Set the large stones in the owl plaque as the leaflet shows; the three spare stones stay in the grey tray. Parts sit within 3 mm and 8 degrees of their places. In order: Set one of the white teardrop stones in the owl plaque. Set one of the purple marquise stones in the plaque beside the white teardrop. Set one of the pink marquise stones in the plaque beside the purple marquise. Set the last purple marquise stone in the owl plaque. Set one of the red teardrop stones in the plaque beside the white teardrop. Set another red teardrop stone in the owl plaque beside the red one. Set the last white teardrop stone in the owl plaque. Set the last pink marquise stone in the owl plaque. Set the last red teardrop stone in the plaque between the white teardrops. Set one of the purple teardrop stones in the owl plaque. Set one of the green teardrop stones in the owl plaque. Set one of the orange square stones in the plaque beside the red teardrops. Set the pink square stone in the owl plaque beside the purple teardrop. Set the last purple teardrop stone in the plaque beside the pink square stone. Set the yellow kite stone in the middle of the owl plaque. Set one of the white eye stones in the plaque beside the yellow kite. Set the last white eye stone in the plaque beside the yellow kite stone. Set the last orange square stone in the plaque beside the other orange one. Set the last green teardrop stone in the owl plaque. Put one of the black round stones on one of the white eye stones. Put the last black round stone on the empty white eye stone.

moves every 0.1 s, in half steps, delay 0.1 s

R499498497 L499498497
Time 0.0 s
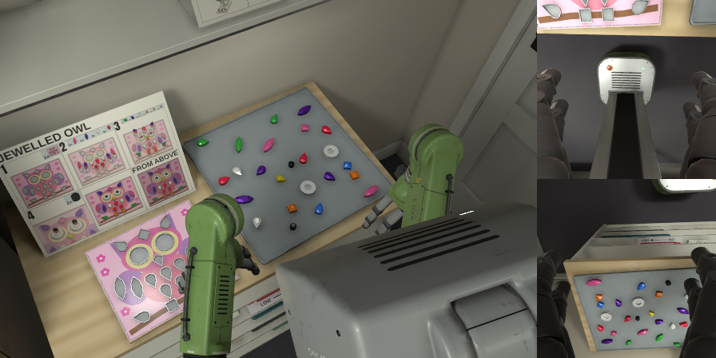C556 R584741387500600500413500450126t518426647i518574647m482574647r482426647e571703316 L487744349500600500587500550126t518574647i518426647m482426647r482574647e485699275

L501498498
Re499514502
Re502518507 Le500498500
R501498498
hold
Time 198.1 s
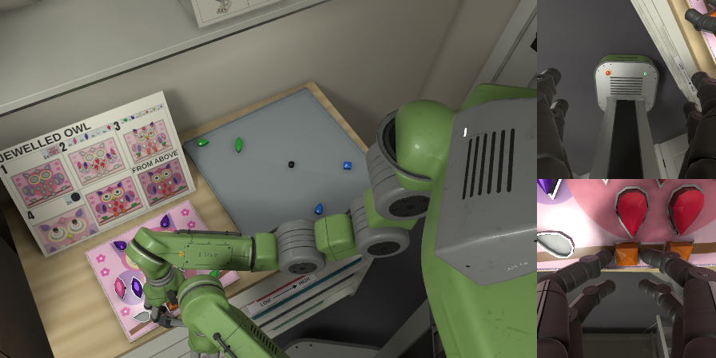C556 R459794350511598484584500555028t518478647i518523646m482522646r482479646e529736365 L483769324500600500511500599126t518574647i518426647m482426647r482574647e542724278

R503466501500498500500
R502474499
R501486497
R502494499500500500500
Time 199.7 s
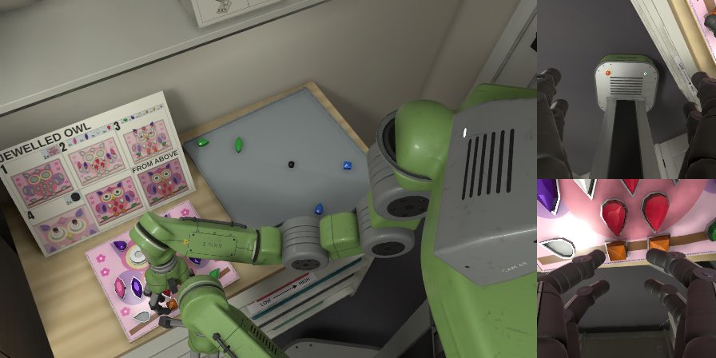C556 R461788358507598481593500537042t518471647i518529646m482529646r482471647e533736368 L483769324500600500511500599126t518574647i518426647m482426647r482574647e542724278

R523500581497568499500
R526502588496572499500
R526500590496572499500
R525498593498574501500
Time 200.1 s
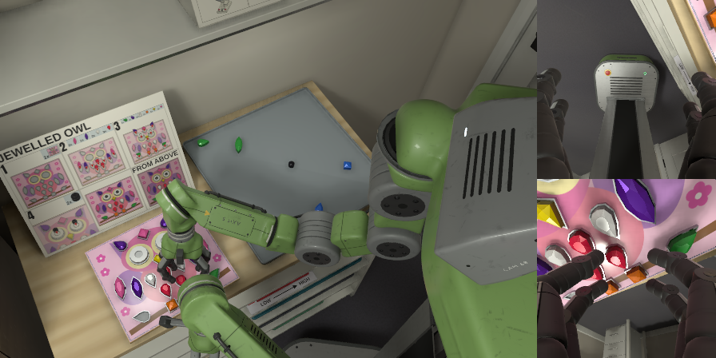C556 R465789376497597476599500487043t518470647i518529646m482529646r482471647e542740372 L483769324500600500511500599126t518574647i518426647m482426647r482574647e542724278

R524498595498574501500
R524500595498574501500
R522500596498574501500
R522498596499574503500
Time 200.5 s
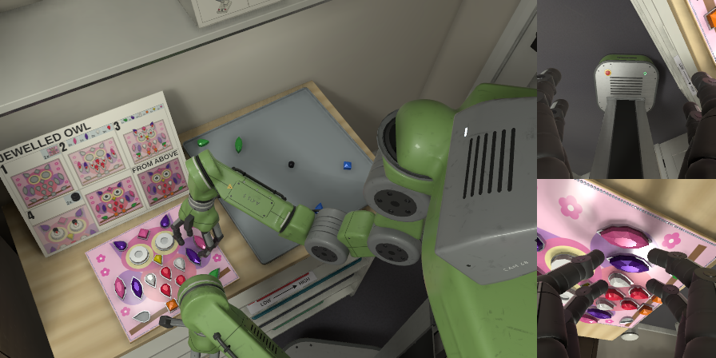C556 R470789396483596479577500437043t518470647i518529646m482530646r482471647e548743375 L483769324500600500511500599126t518574647i518426647m482426647r482574647e542724278

R520498598499574503500
R520498598499574503500
R519498601499574504500
R517498602501574504500
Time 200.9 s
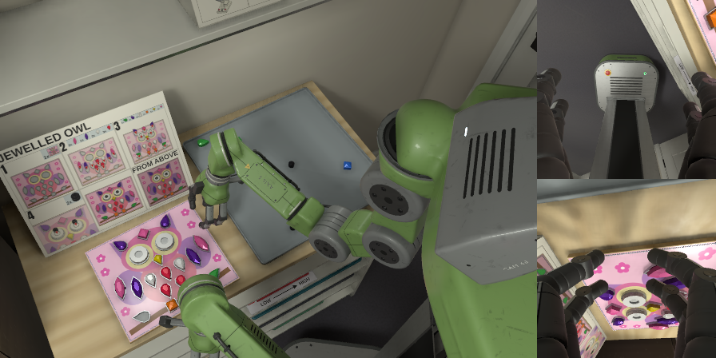C556 R473788418472596490534499406043t518470647i518529646m482530646r482471647e550745378 L483769324500600500511500599126t518574647i518426647m482426647r482574647e542724278

R515498602501576504500
R513496601501576504500
R509498602503576503500
R504498601503576503500
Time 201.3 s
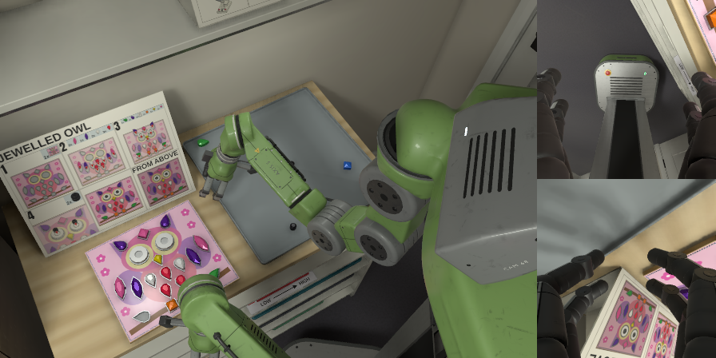C556 R476788440469595506479499402043t518470647i518529646m482530646r482471647e549745383 L483769324500600500511500599126t518574647i518426647m482426647r482574647e542724278

R500498601503576503500
R494496600503576503500
R484496597505576503500
R476496591504576501500
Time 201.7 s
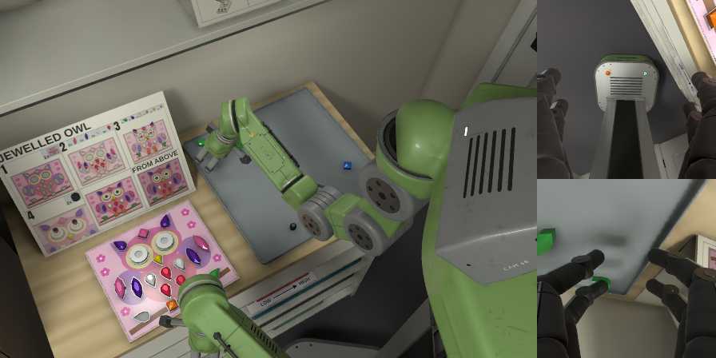C556 R475788462475594523430499428043t518470647i518529646m482530646r482471647e542743392 L483769324500600500511500599126t518574647i518426647m482426647r482574647e542724278

R468496585504574501500
R466500571505566503500
R467506554504554501500
R473512536504538501500
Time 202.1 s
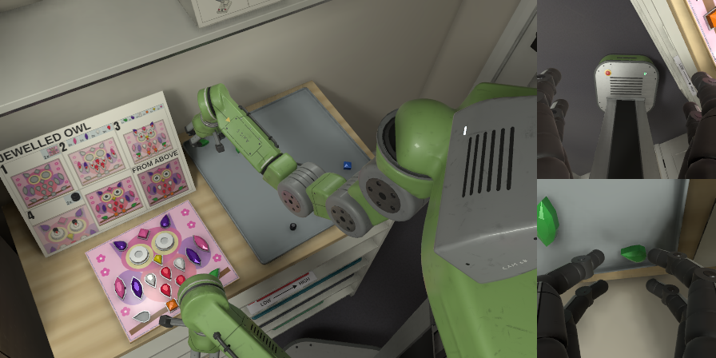C556 R469790479488593534405499469043t518470647i518529646m482530646r482471647e530735402 L483769324500600500511500599126t518574647i518426647m482426647r482574647e542724278

R481510519504522501500
R493510504502510499500
R497504499
hold
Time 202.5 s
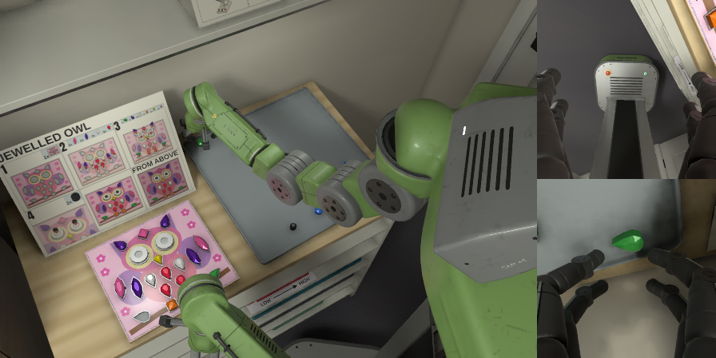C556 R466792482493593536402500479043t518470647i518529646m482530646r482471647e526732405 L483769324500600500511500599126t518574647i518426647m482426647r482574647e542724278

hold
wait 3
R501496496
hold
hold
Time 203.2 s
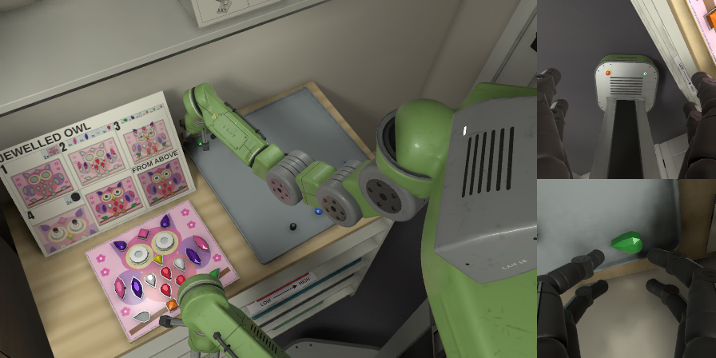C556 R466792481492593536402500479043t518470647i518529646m482530646r482471647e526732405 L483769324500600500511500599126t518574647i518426647m482426647r482574647e542724278

hold
R501510497
R501520497501502502500
R501520497
R503514497
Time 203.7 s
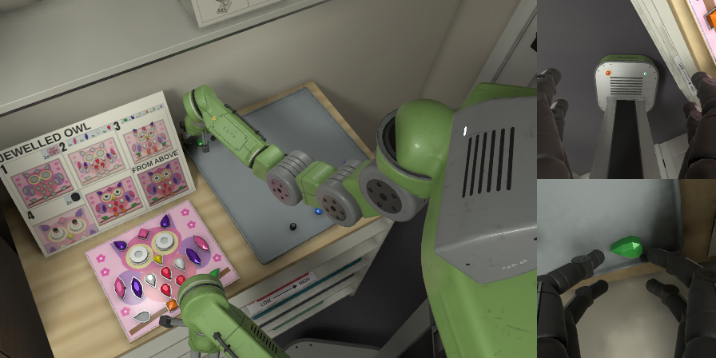C556 R466795481492593536402499480043t518470647i518529646m482530646r482471647e526733405 L483769324500600500511500599126t518574647i518426647m482426647r482574647e542724278

hold
hold
hold
Rt500503500i500498500m500497500r500503500
Rt500506500i500495500m500495500r500505500
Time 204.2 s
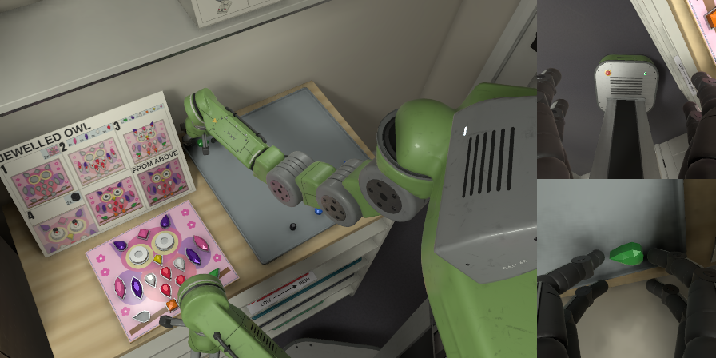C556 R466796481492593536402499480042t518471647i518529646m482529646r482471647e526733405 L483769324500600500511500599126t518574647i518426647m482426647r482574647e542724278

hold
Rt500506500i500495500m500495500r500505500
Ri500495500m500495500r500505500
Rt500503499i500497499m500497499r500503499
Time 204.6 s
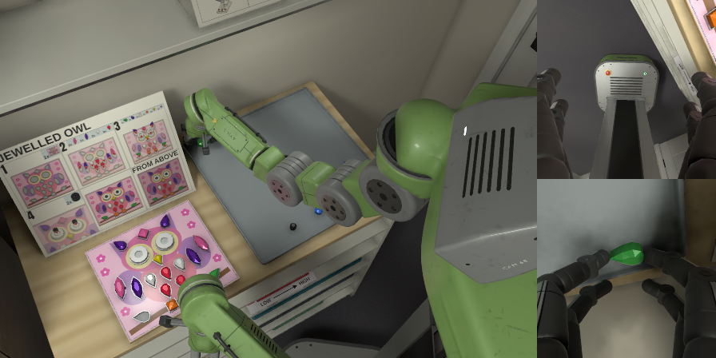C556 R466796481492593536402499480032t518477647i518525647m482523646r482477647e526733405 L483769324500600500511500599126t518574647i518426647m482426647r482574647e542724278

Rt500503499i500496499m500497499r500503499
R502486499t500505499i500495499m500497499r500503499
R501474497
R507464489502494499500
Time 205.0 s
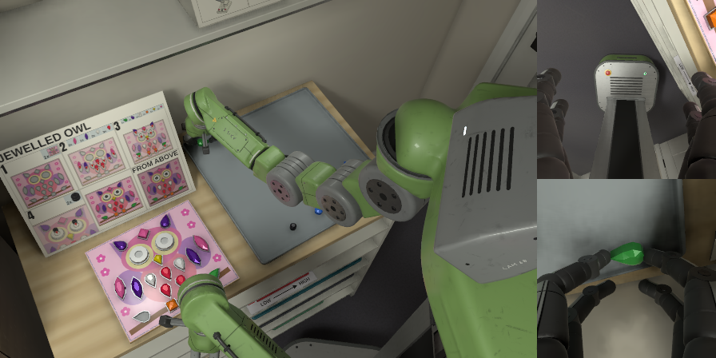C556 R466794481492593536402499480030t518478647i518524647m482520645r482480646e526733404 L483769324500600500511500599126t518574647i518426647m482426647r482574647e542724278

R518464478501484497500
R529472458500466500500
R538482436500452500500
R542492407500436500500
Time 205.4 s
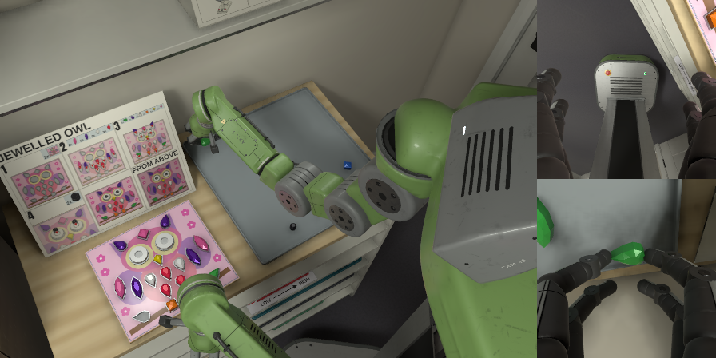C556 R471788473484593534409500459030t518478647i518525647m482519645r482481645e535739397 L483769324500600500511500599126t518574647i518426647m482426647r482574647e542724278

R536496388499426498500
R524500375499420498500
R509500369500418500500
R496502367498418501500
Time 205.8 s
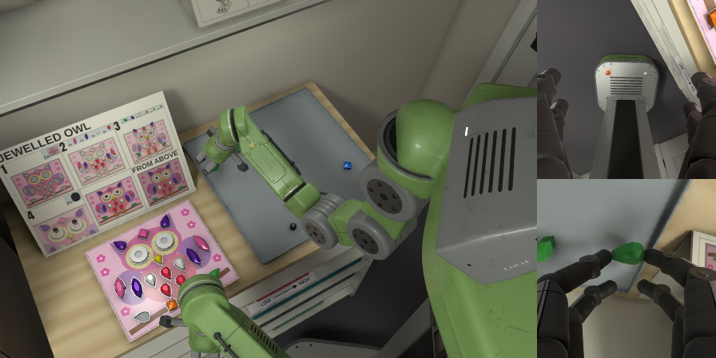C556 R476788448469593522445501417030t518478647i518525647m482519645r482481645e549746382 L483769324500600500511500599126t518574647i518426647m482426647r482574647e542724278

R485502366497418499500
R477500367499418498500
R469498369498418501500
R466500370498420501500
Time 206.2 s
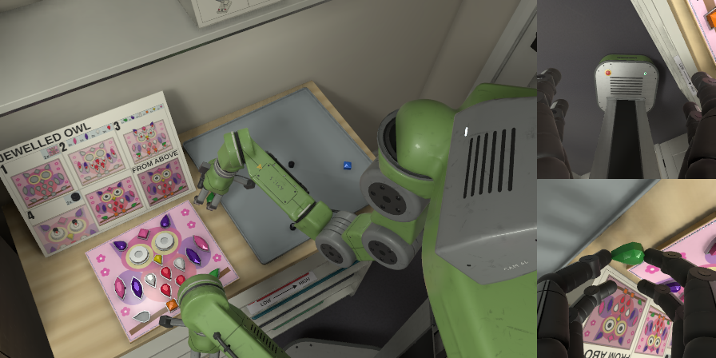C556 R471788420463593501500501400030t518478647i518525647m482519645r482481645e554747375 L483769324500600500511500599126t518574647i518426647m482426647r482574647e542724278

R462500372498420501500
R458500373498420501500
R454498374498420501500
R453498376498422501500
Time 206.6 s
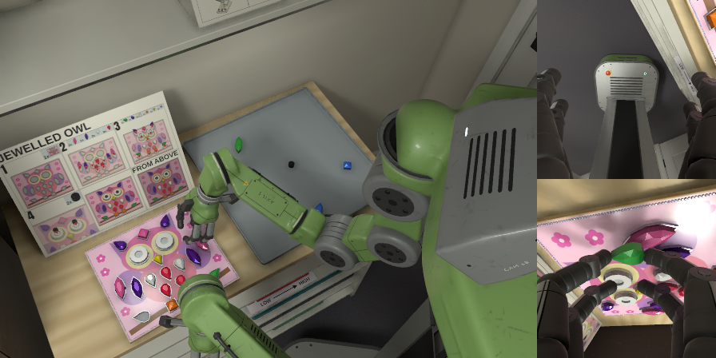C556 R462788393469593481554501416030t518478647i518525647m482519645r482481645e550746373 L483769324500600500511500599126t518574647i518426647m482426647r482574647e542724278

R451498377498422501500
R450498380498422501500
R448498382498422501500
R448498386498422501500
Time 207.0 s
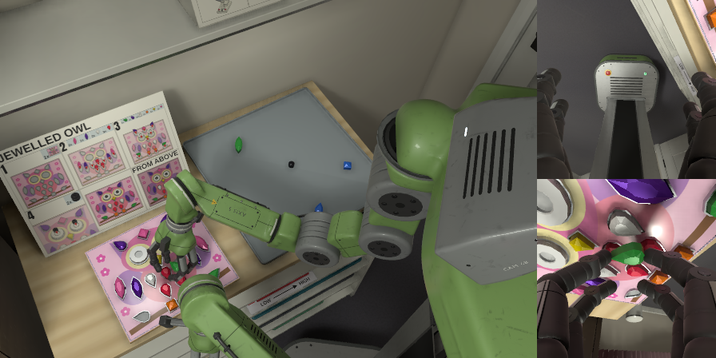C556 R452788368484593467591500458030t518478647i518525647m482519645r482481645e536742373 L483769324500600500511500599126t518574647i518426647m482426647r482574647e542724278

R447498391498426501500
R453498404500436500500
R460498420500446500500
R472500444499462503500
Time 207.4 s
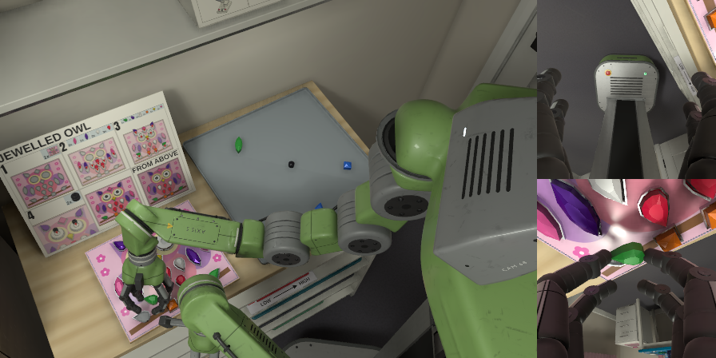C556 R442789348502593464600499504030t518478647i518525647m482519645r482481645e518734368 L483769324500600500511500599126t518574647i518426647m482426647r482574647e542724278

R483504466499476503500
R495508485
R501508496
hold
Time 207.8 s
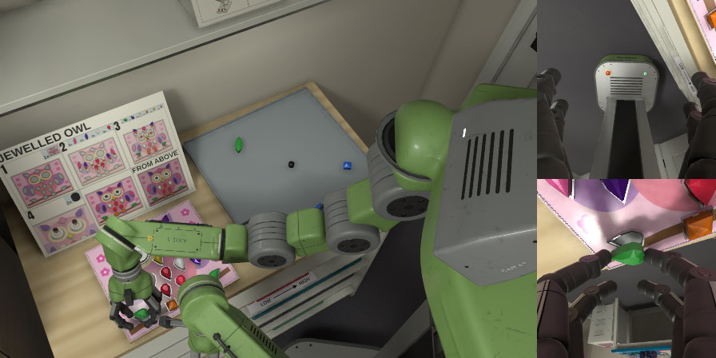C556 R440790343505593464599500515030t518478647i518525647m482519645r482481645e514732366 L483769324500600500511500599126t518574647i518426647m482426647r482574647e542724278

R502502499
hold
hold
hold
hold
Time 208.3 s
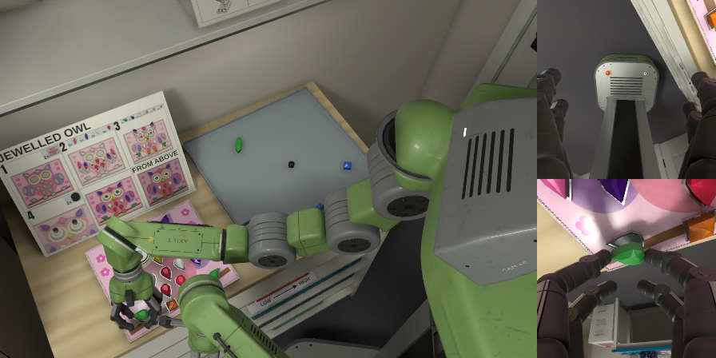C556 R440791343505593463599500514030t518478647i518525647m482519645r482481645e514732366 L483769324500600500511500599126t518574647i518426647m482426647r482574647e542724278

hold
R503500503
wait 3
R499500498
R499502496
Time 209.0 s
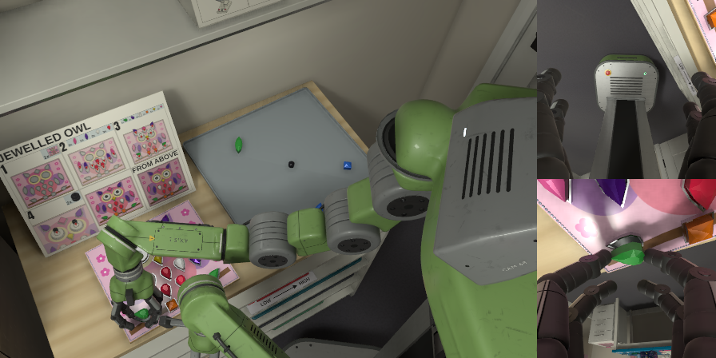C556 R440791343505593463599500514030t518478647i518525647m482519645r482481645e514732366 L483769324500600500511500599126t518574647i518426647m482426647r482574647e542724278

R499508496
R499510498
R502510499
R502510499
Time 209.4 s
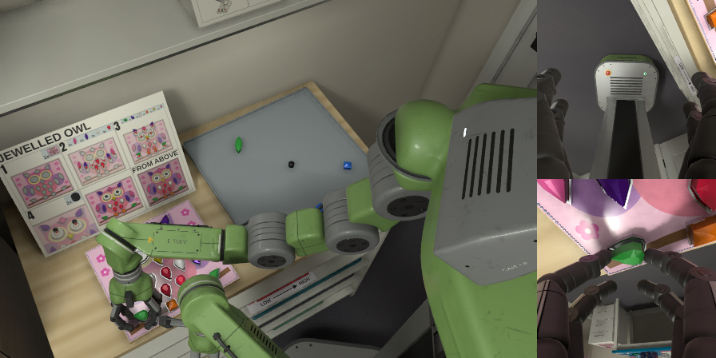C556 R439793343505593463599500514030t518478647i518525647m482519645r482481645e514732366 L483769324500600500511500599126t518574647i518426647m482426647r482574647e542724278

hold
hold
hold
hold
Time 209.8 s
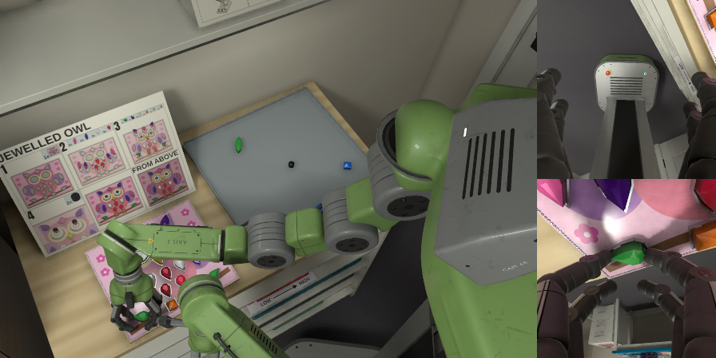C556 R440794343505593463599500514030t518478647i518525647m482519645r482481645e514732366 L483769324500600500511500599126t518574647i518426647m482426647r482574647e542724278

hold
Rt500501499i500497499
Rt500499500i500499500
Ri500501500m500501500r500499500
R502500499t500499500i500502500m500502500r500498500
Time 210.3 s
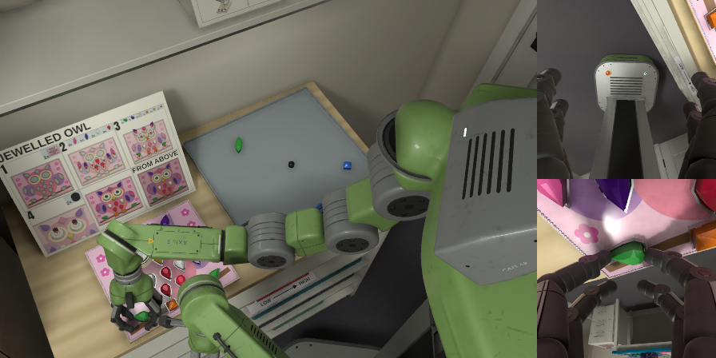C556 R440794343505593463599500514032t518477647i518525647m482519645r482481645e514732366 L483769324500600500511500599126t518574647i518426647m482426647r482574647e542724278

Rt500498500i500503500m500503500r500497500
Rt500497500i500503500m500504500r500496500
Rt500493500i500505500m500506501r500494501
Ri500503500m500506501r500494501
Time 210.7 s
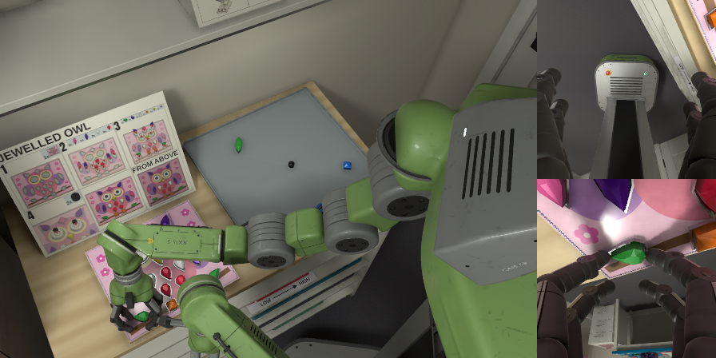C556 R440794343505593463599500514037t518475647i518528647m482523645r482478646e514732366 L483769324500600500511500599126t518574647i518426647m482426647r482574647e542724278

Rt500497500i500500499r500495501
Ri500498500
R502492499t500501500
R502480499m500501500r500499500
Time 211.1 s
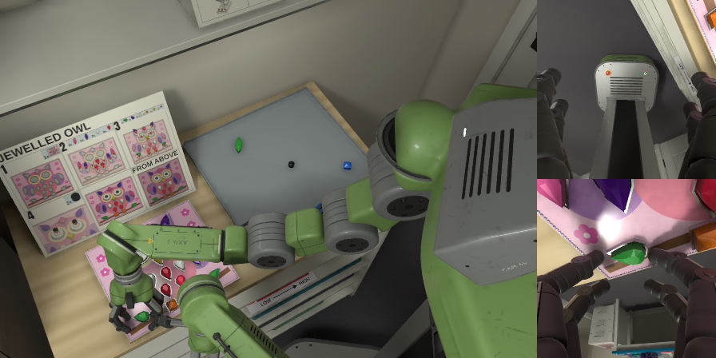C556 R440794343505593463599500514042t518471647i518529647m482527646r482473647e514732366 L483769324500600500511500599126t518574647i518426647m482426647r482574647e542724278

R508470504500504500500
R516468510502512499500
R528476523504526499500
R545488536506542500500
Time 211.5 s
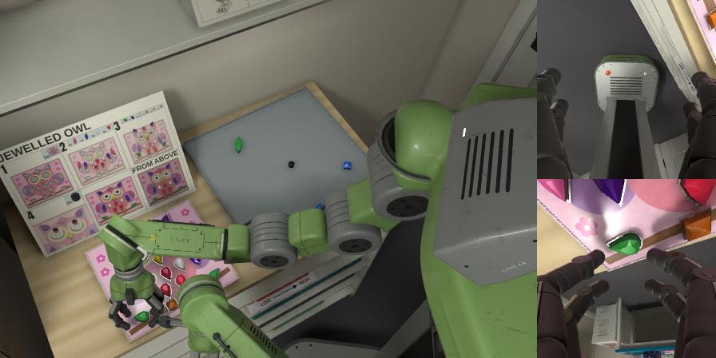C556 R441789345503593464600500508041t518471647i518528647m482528646r482472647e519734367 L483769324500600500511500599126t518574647i518426647m482426647r482574647e542724278

R563498554508560500500
R577500570510574497500
R582502581511580495500
R582502588510582493500
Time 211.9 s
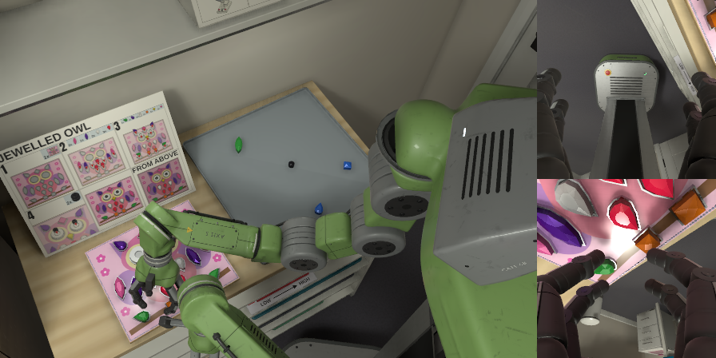C556 R454788357488595472593501463041t518471647i518528647m482528646r482472647e540743369 L483769324500600500511500599126t518574647i518426647m482426647r482574647e542724278

R581502590510582491500
R580504594508582491500
R580504596507580489500
R581502598507578487500
